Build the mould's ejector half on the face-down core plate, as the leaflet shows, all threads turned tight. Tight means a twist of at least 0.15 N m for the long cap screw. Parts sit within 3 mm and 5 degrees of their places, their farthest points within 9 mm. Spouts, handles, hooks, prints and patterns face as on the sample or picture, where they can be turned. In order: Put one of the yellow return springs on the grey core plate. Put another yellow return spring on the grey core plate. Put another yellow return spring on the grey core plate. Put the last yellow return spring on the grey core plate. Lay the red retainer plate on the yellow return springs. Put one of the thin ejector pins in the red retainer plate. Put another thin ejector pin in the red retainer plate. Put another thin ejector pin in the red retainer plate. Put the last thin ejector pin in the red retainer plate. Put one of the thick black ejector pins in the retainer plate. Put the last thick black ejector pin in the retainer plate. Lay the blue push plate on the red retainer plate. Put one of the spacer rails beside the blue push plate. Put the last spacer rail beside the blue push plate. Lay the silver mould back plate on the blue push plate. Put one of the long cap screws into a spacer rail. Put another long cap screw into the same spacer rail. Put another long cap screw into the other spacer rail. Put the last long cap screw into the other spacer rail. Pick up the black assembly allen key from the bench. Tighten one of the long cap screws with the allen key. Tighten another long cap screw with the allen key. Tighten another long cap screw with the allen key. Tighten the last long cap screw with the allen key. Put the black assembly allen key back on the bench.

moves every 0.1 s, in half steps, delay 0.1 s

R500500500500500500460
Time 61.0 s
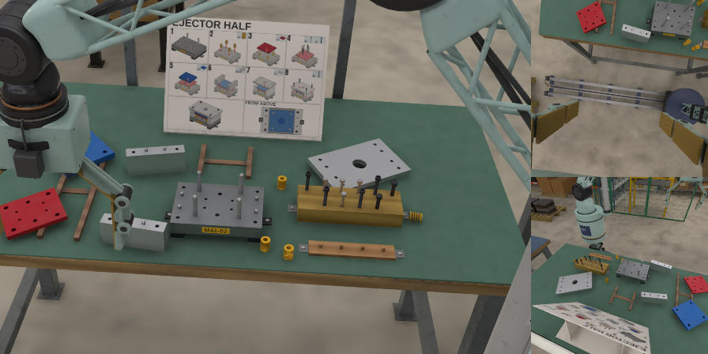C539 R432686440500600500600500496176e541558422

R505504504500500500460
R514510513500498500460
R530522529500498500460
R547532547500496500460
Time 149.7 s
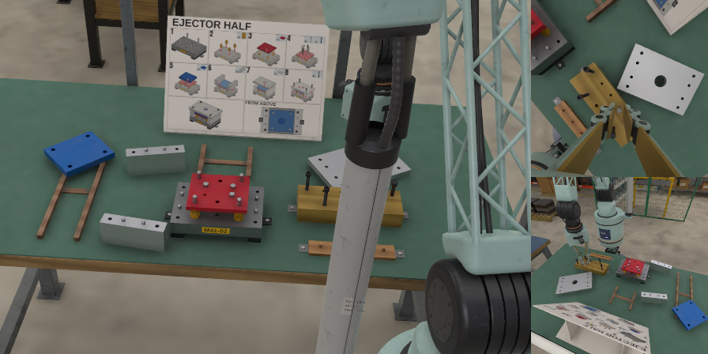C539 R570741557500600500573500568018e576551506

hold
hold
R500498500
R500490500
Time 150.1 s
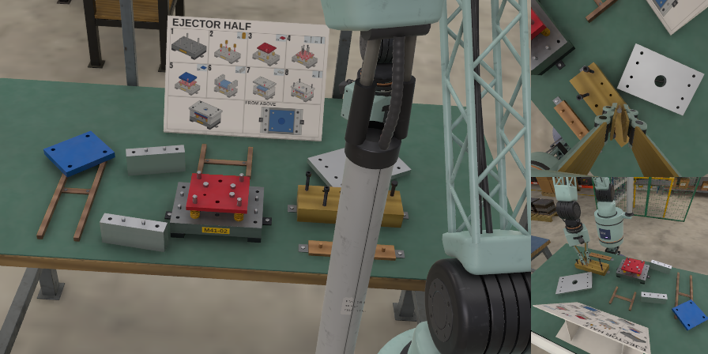C539 R570741557500600500573500568010e576551506

R500478500
R500456500
R497438499500502500500
R486422496499510498500
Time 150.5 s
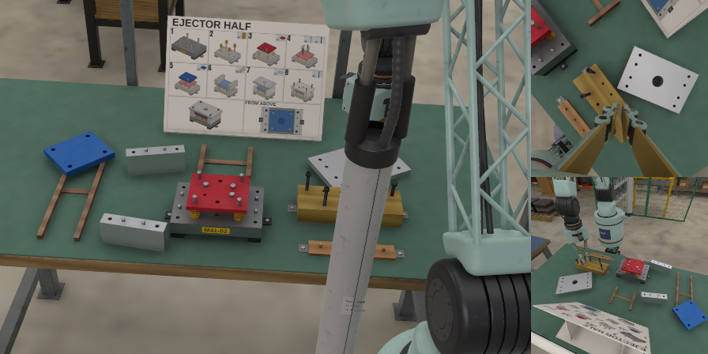C539 R570733557500600501574500568010e577546499

R471422493499516498500
R443440489497522499500
R417462483498524501500
R397482480498524501500
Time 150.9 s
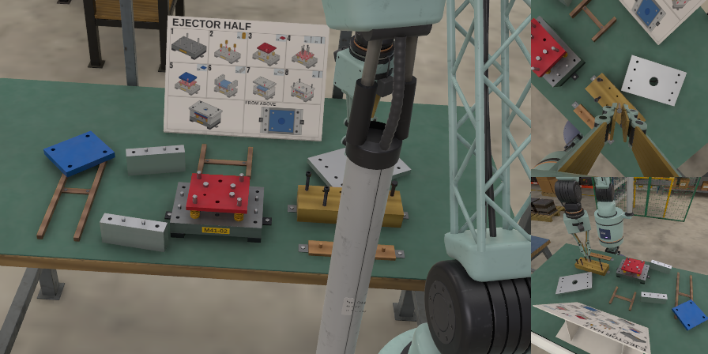C539 R562721556501600501581499558010e575540490

R390488477498524501500
R388490476499526503500
R385492476498526505500
R385490476498526505500
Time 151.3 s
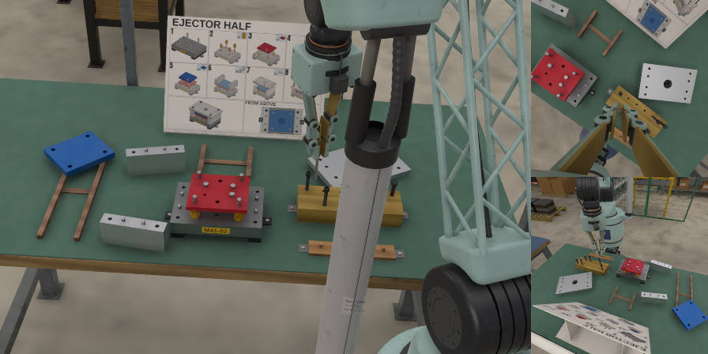C539 R537718550502600501591498541010e560539484

R386492477498526505500
R388490476498528505500
R387490475500528504500
R387492475498526505500
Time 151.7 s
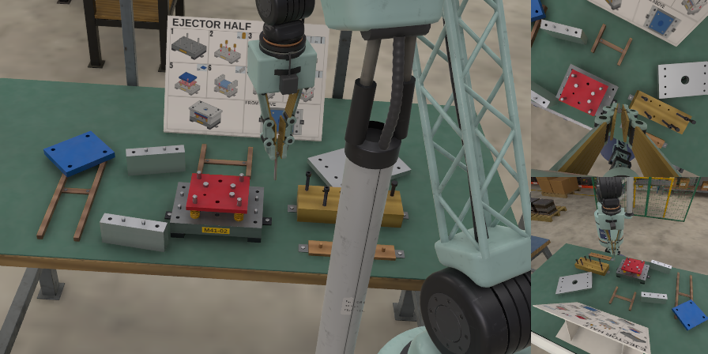C539 R514716546502600501597498522010e549540480

R386492477498526504500
R391492479498526504500
R399492479500524504500
R417494483500518504500
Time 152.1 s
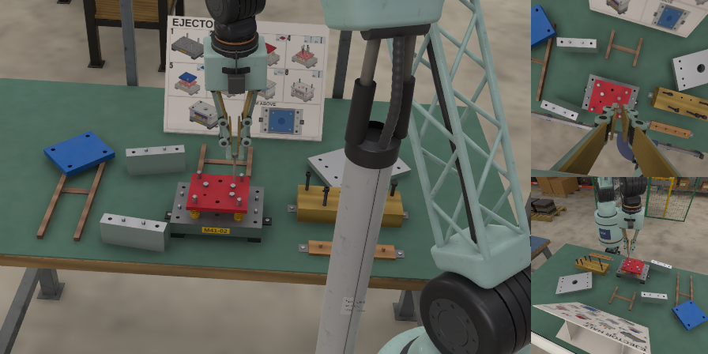C539 R492714541502600501600498504010e537542477

R435496486498514505500
R456498491498510505500
R474498494499508503500
R487498498
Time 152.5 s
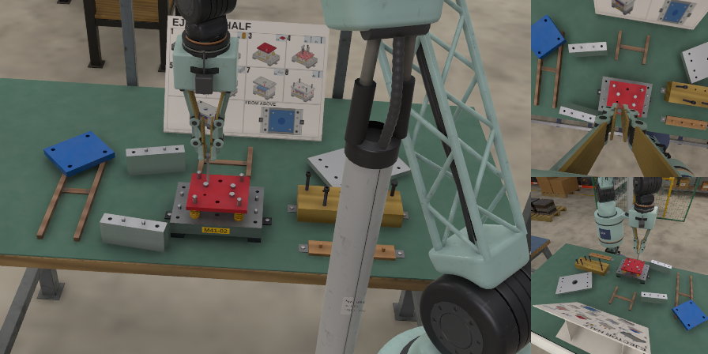C539 R482713539501600500600499496010e533543476

R496500500
hold
hold
hold
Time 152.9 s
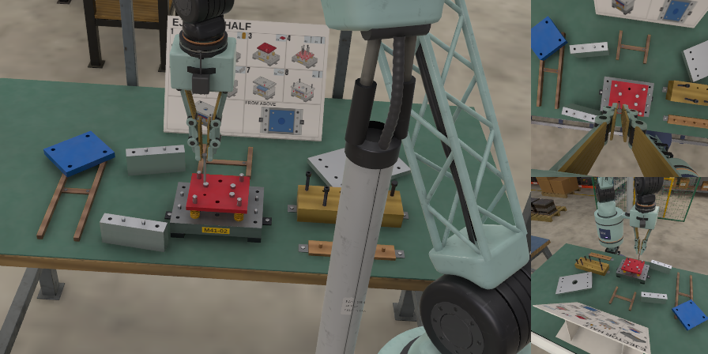C539 R482713539500600500600500496010e533543476

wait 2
R499514498
R498526497
R498538497
R500538496499500498500
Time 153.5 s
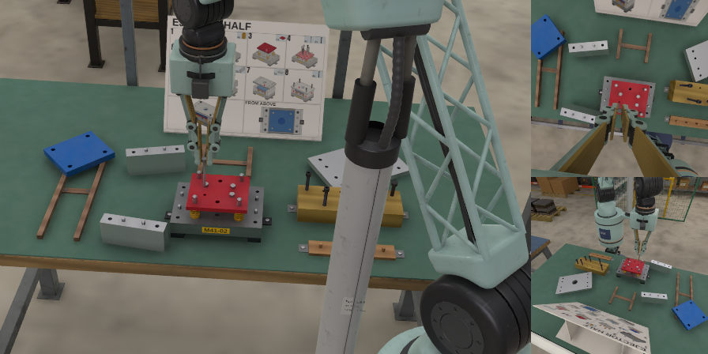C539 R481717538501600500600499496010e531545478

R501530497
R500518500
R502510499
R501510502
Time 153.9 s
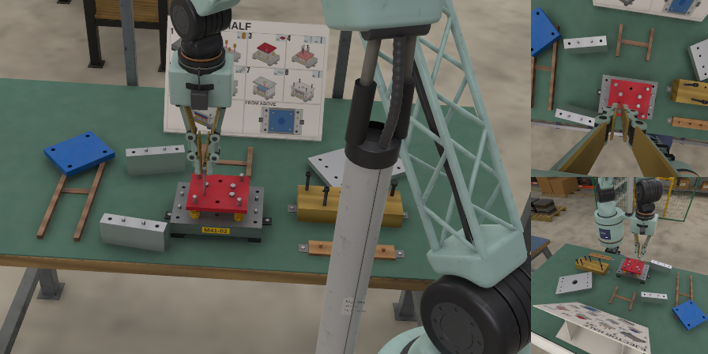C539 R481722538501600500600499496010e529547480

hold
R500510500
hold
hold
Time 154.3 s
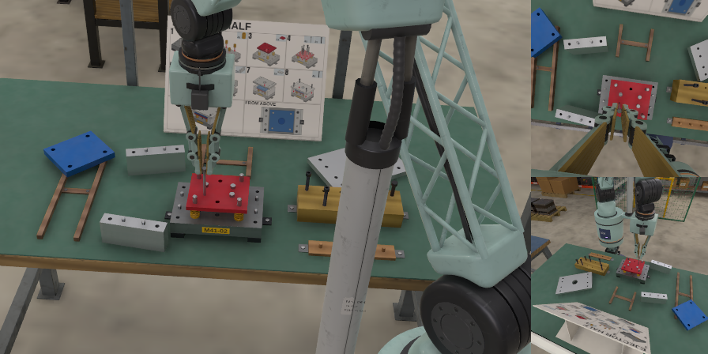C539 R481722538501600500600499496010e529547480

R500504500
R500498500
R501496502
R502498503
R501506502
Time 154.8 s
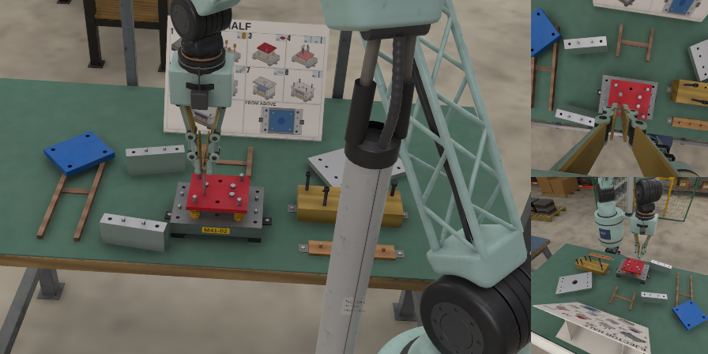C539 R481721538501600500600499496010e529547480

R500512500
R500510500
hold
hold
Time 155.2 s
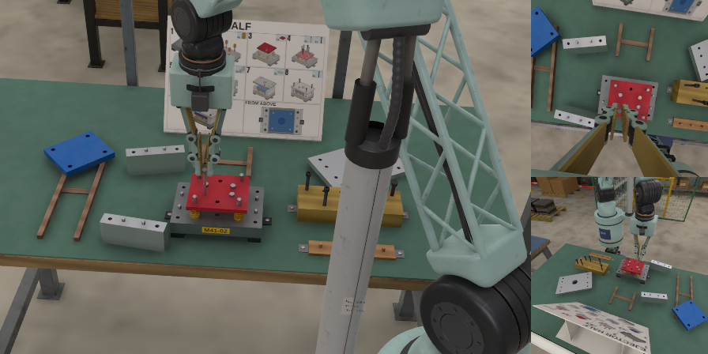C539 R482723539501600500600499496010e528547481

hold
R500510500
R500522500
R498542501
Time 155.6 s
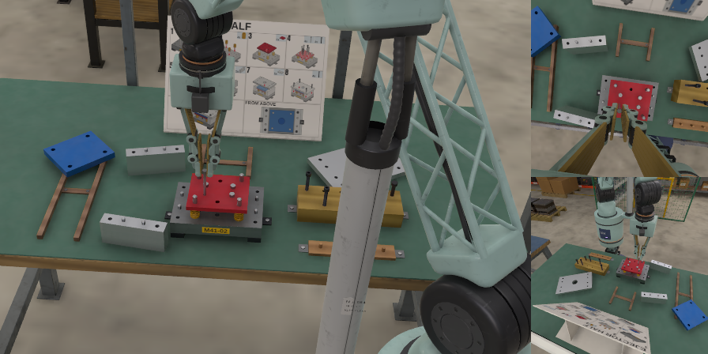C539 R482725539501600500600499496010e528548482

R500552500
R500556500
R500548500
R500534500
